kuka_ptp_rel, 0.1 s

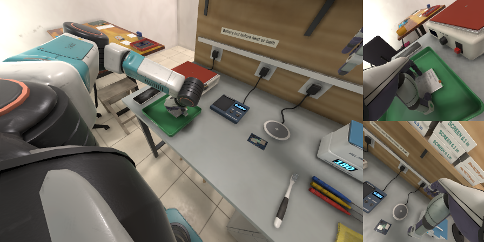R joints 112 27 -81 100 -108 93 -109, 558 -18 326, 0 0 -100, 100 0 0, 93, tips 15 -10 122, 21 103 119, 4 105 123, -13 105 119, -28 101 98. L joints 86 68 -107 128 49 -102 157, 404 354 9, 14 -1 -99, 0 -100 1, 27, tips 15 -14 109, 16 -81 109, 7 -32 70, -8 -29 65, -17 -31 57. Torso joints 343. Camera 116 53 444, 45 44 -78, 70 -72 0

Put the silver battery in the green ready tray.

R: PTP_REL {A1 -0.06, A2 -0.07, A3 -0.05, A4 -0.21, A5 -0.04, A6 -0.07, A7 -0.09}
L: PTP_REL {A1 -0.13, A2 -0.24, A3 0.00, A4 -0.28, A5 -0.02, A6 0.11, A7 -0.01}
L: GRIP(11.8)
